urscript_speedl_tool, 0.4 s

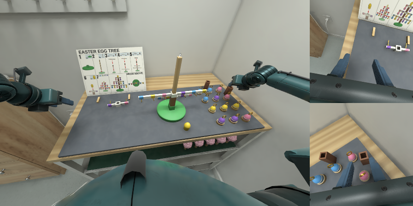R 486 362 527, 18 71 68, 96 0 -26, 38. L -398 312 316, -8 82 57, 99 0 14, 56. Base. Camera 1340, 0 70 72, 100 0 0

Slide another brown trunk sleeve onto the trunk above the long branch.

speedl(in_tool([-0.016, 0.017, 0.121, 0.05, 0.00, -0.05]), a=5) # right
rq_move(167) # right
speedl(in_tool([0.000, 0.000, 0.000, 0.00, 0.00, 0.00]), a=5) # left
rq_move(125) # left
set_base([0.000, 0.000, 0.000])
